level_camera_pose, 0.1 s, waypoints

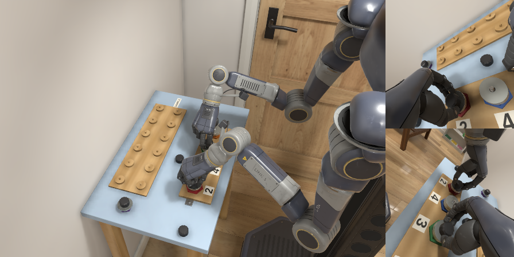R 54 880 794, 0 100 0, -36 0 -93, 23, tips 14 28 124, 24 65 125, 6 66 125, -9 40 60, -21 40 54. L 3 885 632, 1 100 0, 100 -1 -6, 23, tips 16 -28 124, 23 -66 125, 7 -65 125, -10 -40 60, -21 -40 54. Base. Camera 935, 0 72 70, 100 0 0
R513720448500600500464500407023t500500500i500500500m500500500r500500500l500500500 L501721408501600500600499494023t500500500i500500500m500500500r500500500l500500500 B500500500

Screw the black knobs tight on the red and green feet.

R513720448500600500418500443009t502511498i499495499m500495499r500500498l500500499 L501721408500600499580499440008t500491497i500504499m500505498r500499497l500500498
